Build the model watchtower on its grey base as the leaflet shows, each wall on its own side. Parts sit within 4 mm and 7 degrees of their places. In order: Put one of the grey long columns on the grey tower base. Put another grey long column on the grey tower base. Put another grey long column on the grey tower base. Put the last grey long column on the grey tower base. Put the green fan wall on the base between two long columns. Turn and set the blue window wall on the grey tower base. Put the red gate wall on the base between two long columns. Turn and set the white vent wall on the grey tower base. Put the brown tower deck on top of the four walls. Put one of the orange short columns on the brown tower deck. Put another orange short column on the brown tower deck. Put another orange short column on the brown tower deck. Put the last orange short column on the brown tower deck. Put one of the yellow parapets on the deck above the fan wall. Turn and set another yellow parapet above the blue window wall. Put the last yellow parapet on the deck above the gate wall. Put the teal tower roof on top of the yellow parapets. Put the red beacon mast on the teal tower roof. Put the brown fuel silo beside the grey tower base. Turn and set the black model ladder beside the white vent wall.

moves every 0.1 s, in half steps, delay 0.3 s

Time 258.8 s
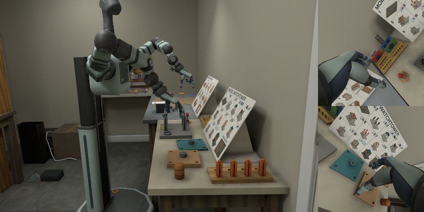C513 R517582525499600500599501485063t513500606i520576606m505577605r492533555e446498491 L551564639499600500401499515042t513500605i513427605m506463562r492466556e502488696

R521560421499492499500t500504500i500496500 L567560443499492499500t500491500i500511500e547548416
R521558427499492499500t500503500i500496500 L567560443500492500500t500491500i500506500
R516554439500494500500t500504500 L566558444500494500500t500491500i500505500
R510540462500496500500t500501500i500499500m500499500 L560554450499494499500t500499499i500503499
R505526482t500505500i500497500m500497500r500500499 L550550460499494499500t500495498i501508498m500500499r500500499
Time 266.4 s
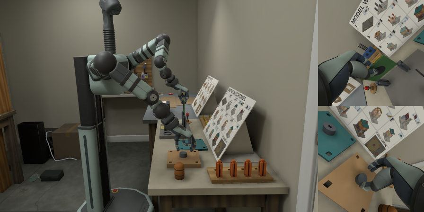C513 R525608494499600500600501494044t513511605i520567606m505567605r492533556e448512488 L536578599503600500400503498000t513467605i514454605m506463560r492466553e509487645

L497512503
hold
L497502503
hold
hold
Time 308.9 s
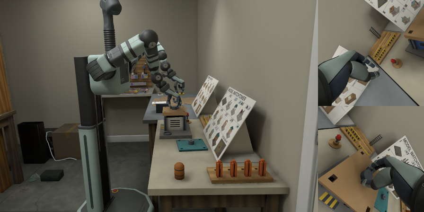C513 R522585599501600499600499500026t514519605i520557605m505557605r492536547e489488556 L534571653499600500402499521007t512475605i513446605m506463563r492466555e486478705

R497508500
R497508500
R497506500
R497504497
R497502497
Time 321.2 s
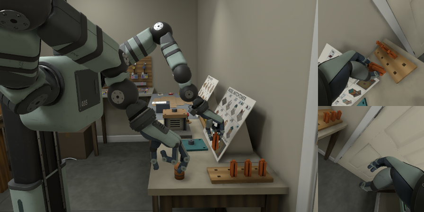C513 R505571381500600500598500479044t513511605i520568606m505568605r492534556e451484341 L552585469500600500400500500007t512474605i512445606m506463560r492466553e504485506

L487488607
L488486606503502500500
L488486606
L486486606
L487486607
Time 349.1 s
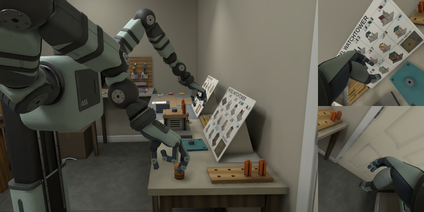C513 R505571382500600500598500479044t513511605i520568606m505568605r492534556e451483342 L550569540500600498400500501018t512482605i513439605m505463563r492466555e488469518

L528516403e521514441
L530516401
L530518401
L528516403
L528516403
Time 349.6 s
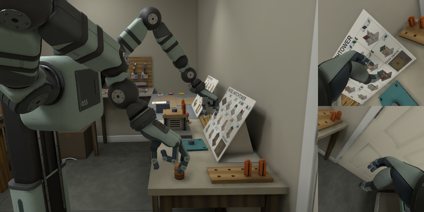C513 R505571381500600500598500479044t513511605i520568606m505568605r492534556e451483342 L559574513500600499400500501018t512482605i513439605m505463563r492466555e494471502

L530516404
L530516404
L528516403503500500500
L528518403
L528518403
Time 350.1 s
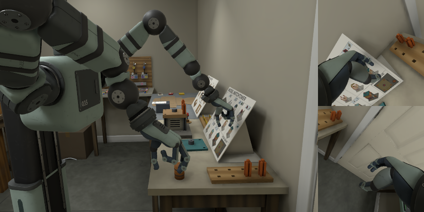C513 R505571381500600500598500479044t513511605i520568606m505568605r492534556e451484342 L569580483500600499400500501018t512482605i513439605m505463563r492466555e498479482

L528520408
L522536425
L516550445
L509550472
L503538492
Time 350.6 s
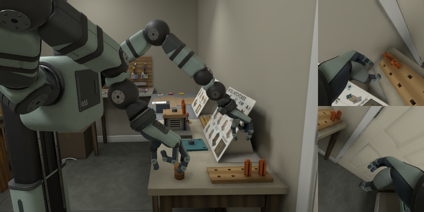C513 R505571381500600500598500479044t513511605i520568606m505568605r492534556e451483342 L577584459500600501400500501018t512482605i513439605m505463563r492466555e500489470

L499520501
hold
L497498503
hold
hold
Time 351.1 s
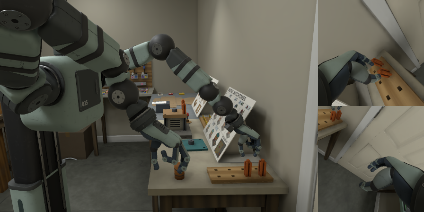C513 R505571381500600500598500479044t513511605i520568606m505568605r492534556e451483342 L580596451500600501400500502018t512482605i513439605m505463563r492466555e503500466

hold
L499498504
hold
L499498504
L499500504
hold
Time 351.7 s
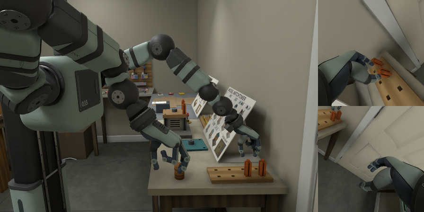C513 R505571381500600500598500479044t513511605i520568606m505568605r492534556e451484342 L580596451500600501400500502018t512482605i513439605m505463563r492466555e503500466

hold
L497512503500498500500
L499526504497498500500
L499536504
L499538504
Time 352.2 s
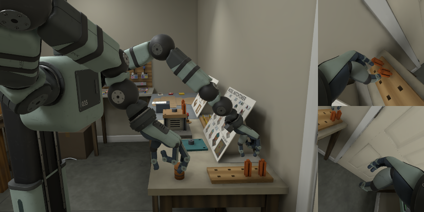C513 R505571381500600500598500479044t513511605i520568606m505568605r492534556e451484342 L580597452500600501400500501018t512482605i513439605m505463563r492466555e504501466

L497534503
L497526503
L499514501
hold
hold
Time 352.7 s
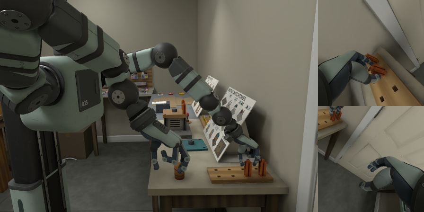C513 R505571381500600500598500479044t513511605i520568606m505568605r492534556e451484342 L580606452500600499400500501018t512482605i513439605m505463563r492466555e506507467

L497498503t500498500i499502500
Lt500494500i499505500
Li500505500
Lt500495500i500506500
Lt500495500i500506500
Li500506500
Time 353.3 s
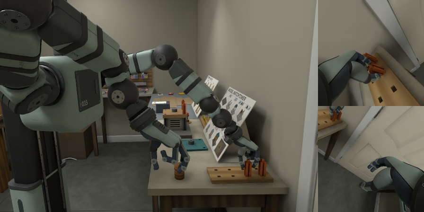C513 R505571381500600500598500479044t513511605i520568606m505568605r492534556e451484342 L580607452500600499400500501013t512479605i512442606m505463563r492466555e506509467

Lt501498499i501504499
Lt501497499m500500498r500500499
L499496501r500500498
L499478501t500497499m500500497
L497456503
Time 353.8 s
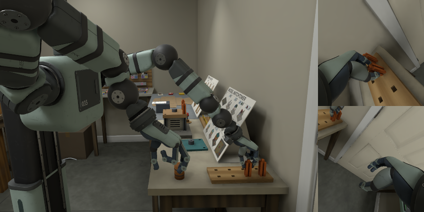C513 R505571381500600500598500479044t513511605i520568606m505568605r492534556e451484342 L580607452500600499400500501009t513476605i513447606m505463562r492466555e506509467

L499432504
L494416511
L482422537
L469440566
L463464586
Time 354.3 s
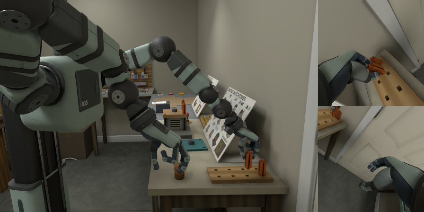C513 R505571381500600500598500479044t513511605i520568606m505568605r492534556e451483342 L580596452500600499400500501009t513476604i513447606m505463559r492466553e504502467

L459480596
L459486598
L458486597
L458488597
L458488597501502501500
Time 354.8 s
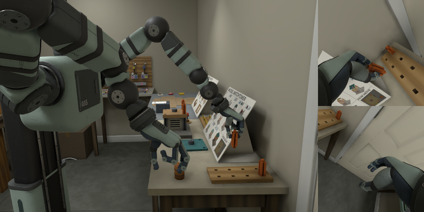C513 R505571381500600500598500479044t513511605i520568606m505568605r492534556e451484342 L570584475501600499400501501009t513476604i513447606m505463559r492466553e499482479

L458486597
L458486597
L458486597
L458488597
L459488596
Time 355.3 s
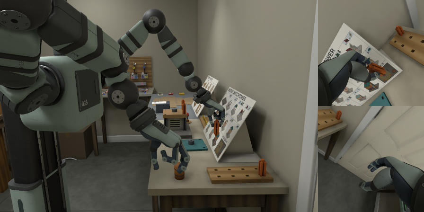C513 R505571381500600500598500479044t513511605i520568606m505568605r492534556e451484341 L558580501500600500400500501009t513476604i513447606m505463559r492466553e496474495

L458486594
L456486596
L456486596
L456486596500502500500
L458486594
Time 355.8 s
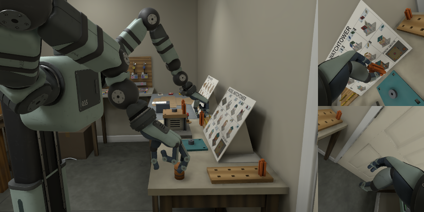C513 R505571381500600500598500479044t513511605i520568606m505568605r492534556e451484341 L548578524500600499400500501009t513476604i513447606m505463559r492466553e491470511

L458486594
L459486596
L458486594
L458486594e482514542
L456486596e492520535
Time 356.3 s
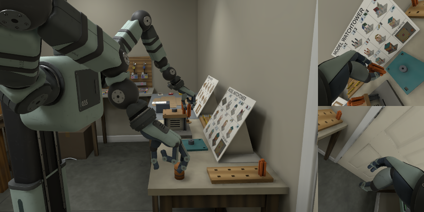C513 R505571382500600500598500479044t513511605i520568606m505568605r492534556e451484341 L537574551500600499400500502009t513476604i513447606m505463559r492466553e482470528

L458488594e497526534
L458486594e494530540
L458486594e491534545
L456486593e485538548
L456486593e481544552
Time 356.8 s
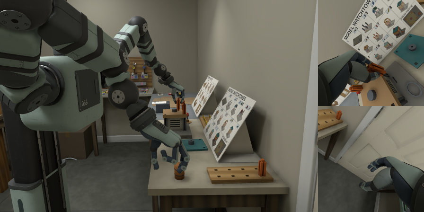C513 R505571382500600500598500479044t513511605i520568606m505568605r492534556e451484342 L525571577500600499400500503009t513476604i513447606m505463559r492466553e477474540

L458484594500500497500e481554555
L459488593e471562559
L463510580e467568557
L472532560e472574549
L483538534
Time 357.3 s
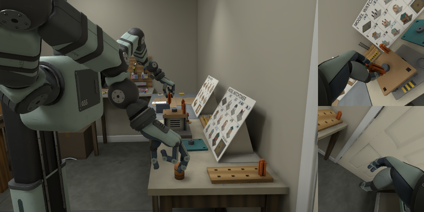C513 R505571382500600500598500479044t513511605i520568606m505568605r492534556e451484341 L514568603500600499400501503009t513476604i513447606m505463559r492466553e473485553

L491534511
L499518499
hold
L499496499
L497496500500502500500
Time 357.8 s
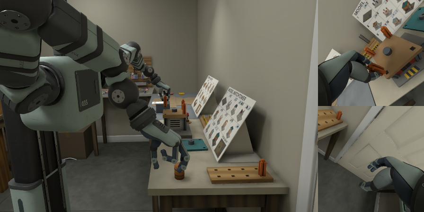C513 R505571382500600500598500479044t513511605i520568606m505568605r492534556e451484341 L509577614501600499400501503009t513476604i513447606m505463559r492466553e467501564

Lt502497499i500502499r500500499
hold
hold
hold
L499496496t499497500
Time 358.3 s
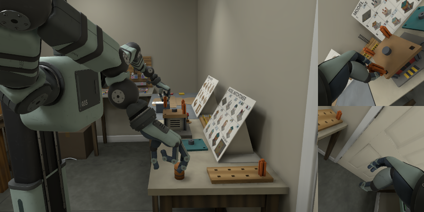C513 R505571382500600500598500479044t513511605i520568606m505568605r492534556e451484341 L509576614500600499400500504009t513476604i513447605m505463559r492466553e466501564

L497496494
hold
L497498497
hold
hold
